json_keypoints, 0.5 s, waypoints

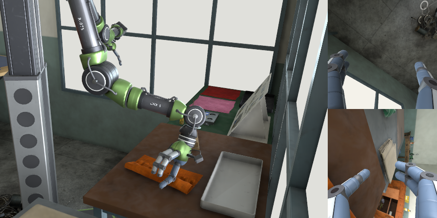R 326 -489 68, -71 -58 -41, -32 -25 91, 50, tips 0 -34 145, 12 33 147, -12 33 147. L 254 741 164, 0 0 -100, -100 0 0, 126, tips 0 75 145, 12 -74 147, -12 -74 147. Base. Camera 125 -1246 593, 24 90 -35, 97 -24 5
{"right": {"points": [411.2, -419.7, 116.2, 337.0, -480.0, 35.8, 315.0, -497.6, 99.3], "thumb": [0.0, -33.6, 145.1], "index": [11.5, 33.0, 146.7], "middle": [-11.5, 33.0, 146.6]}, "left": {"points": [253.9, 741.3, 284.1, 180.6, 741.0, 164.2, 326.7, 741.0, 164.0], "thumb": [0.0, 75.2, 145.4], "index": [11.5, -74.1, 146.5], "middle": [-11.5, -74.1, 146.5]}, "base": [0.0, 0.0, 0.000]}

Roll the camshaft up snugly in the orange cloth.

{"right": {"points": [420.7, -408.0, 112.2, 351.6, -475.5, 32.7, 331.5, -494.6, 97.9], "thumb": [0.0, -34.6, 145.8], "index": [11.5, 33.3, 146.8]}, "left": {"points": [253.6, 741.4, 284.3, 180.5, 741.2, 164.4, 326.6, 741.3, 164.2]}, "base": [0.0, 0.1, 0.001]}
